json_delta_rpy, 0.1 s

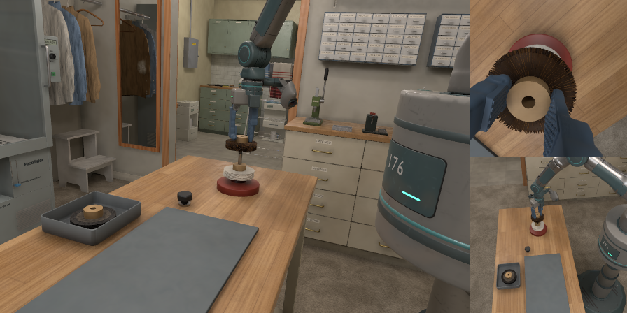R 362 -521 994, 0 0 -100, -99 -17 0, 40. Base. Camera 486 474 1202, -9 -96 -26, -100 7 7

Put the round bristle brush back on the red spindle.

{"arm": {"position": {"x": 0.2, "y": 0.0, "z": -0.6}, "grip": 0.34}}
